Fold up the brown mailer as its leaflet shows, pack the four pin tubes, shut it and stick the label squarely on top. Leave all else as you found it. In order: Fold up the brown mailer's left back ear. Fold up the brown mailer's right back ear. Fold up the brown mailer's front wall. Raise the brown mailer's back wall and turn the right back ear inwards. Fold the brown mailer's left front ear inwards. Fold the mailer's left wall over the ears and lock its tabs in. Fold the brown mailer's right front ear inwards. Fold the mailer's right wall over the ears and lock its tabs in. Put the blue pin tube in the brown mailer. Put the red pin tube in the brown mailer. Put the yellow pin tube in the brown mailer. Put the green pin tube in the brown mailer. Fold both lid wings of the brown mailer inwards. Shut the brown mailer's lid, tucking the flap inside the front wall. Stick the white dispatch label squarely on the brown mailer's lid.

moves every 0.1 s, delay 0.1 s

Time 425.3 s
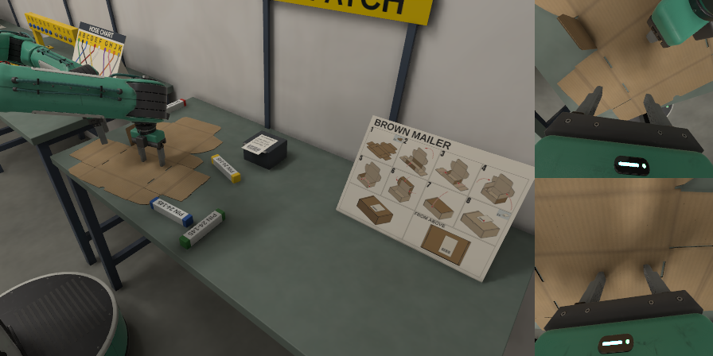C536 R397691530497600493592500461071e429594455 L358666537503600504522504403077e280603587

R501508498483500507500 L510508452502533501500
R500508498484500507500 L513509452502533501506
R500508498490500504500 L515510453502533501500
R500509498496500501500 L517512454502531500500e540501475
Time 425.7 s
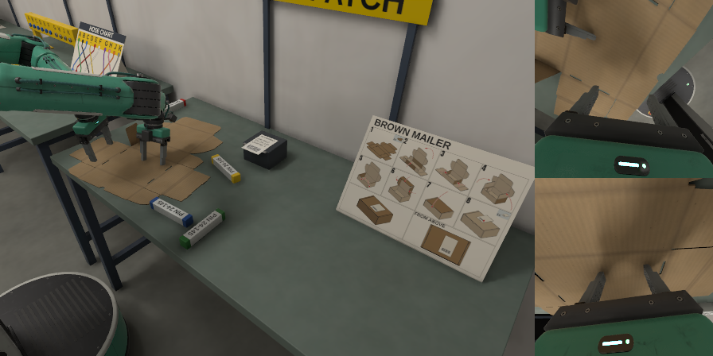C536 R397690531487594470592500461072e422597465 L363669517503600506472507404090e295604580

L522522457501520500500e537508470
L526531463e531517465
L519533477500501500500
L507528492
